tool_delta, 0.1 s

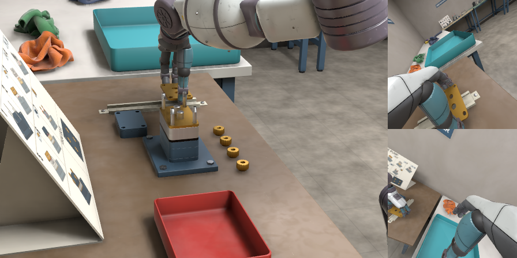R 57 140 1795, 0 100 0, -99 0 -13, 119, tips 21 -14 152, 30 130 154, 6 130 155. L -36 537 1463, 0 100 1, 25 1 -97, 98, tips 22 -1 154, 33 -120 155, 9 -120 155. Camera 585, 0 40 92, 100 -1 0

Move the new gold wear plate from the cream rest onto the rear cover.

R500500500 L475522483500500500485t501473500i499514502m500514500
